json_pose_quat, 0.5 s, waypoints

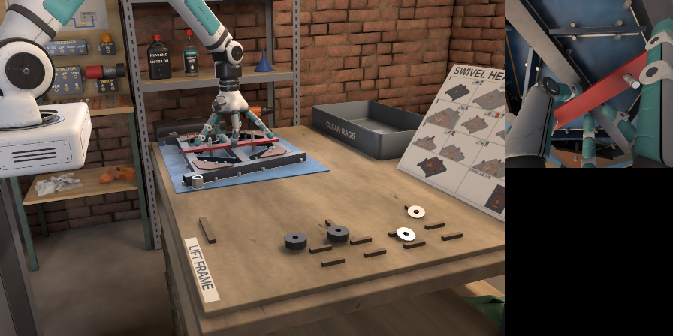R 543 246 56, -3 -5 -100, -1 100 -5, 41, tips 0 -29 147, 109 -36 133, 17 23 146, -17 23 146, -110 -36 132. Base. Camera 256 -935 394, 27 91 -33, 95 -30 -4
{"arm": {"position": [0.543, 0.246, 0.056], "rotation": [0.013, 0.005, -1.000, 0.024], "gripper": 0.041, "thumb": [0.000, -0.029, 0.147], "index": [0.109, -0.036, 0.133], "middle": [0.017, 0.023, 0.146], "ring": [-0.017, 0.023, 0.146], "little": [-0.110, -0.036, 0.132]}, "base": [0.000, 0.000, 0.000]}

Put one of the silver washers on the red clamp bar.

{"arm": {"position": [0.546, 0.235, 0.079], "rotation": [0.014, 0.004, -1.000, 0.024], "gripper": 0.044, "index": [0.113, -0.037, 0.128], "middle": [0.018, 0.025, 0.147], "ring": [-0.018, 0.025, 0.147], "little": [-0.113, -0.036, 0.129]}}
